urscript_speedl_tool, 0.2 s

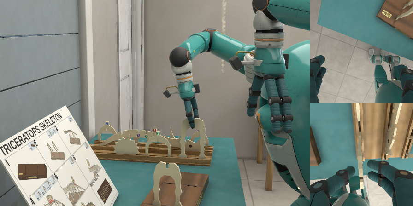R 134 332 1416, 20 98 -4, 19 0 98, 22, tips 0 -20 146, 12 19 146, -12 19 146. L 231 186 840, 0 100 1, -18 -1 98, 126, tips 0 75 145, 12 -74 147, -12 -74 147. Base. Camera 485, 0 18 98, 100 0 0

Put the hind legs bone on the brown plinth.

speedl(in_tool([0.000, 0.000, 0.000, 0.00, 0.00, 0.00]), a=5) # right
rq_move(229) # right
set_thumb([0.000, 0.025, 0.000]) # right
set_index([0.000, -0.021, 0.000]) # right
set_middle([0.000, -0.021, 0.000]) # right
speedl(in_tool([0.000, 0.000, 0.000, 0.00, 0.00, 0.00]), a=5) # left
rq_move(0) # left
set_thumb([0.000, 0.000, 0.000]) # left
set_index([0.000, 0.000, 0.000]) # left
set_middle([0.000, 0.000, 0.000]) # left
set_base([0.000, 0.000, 0.00])
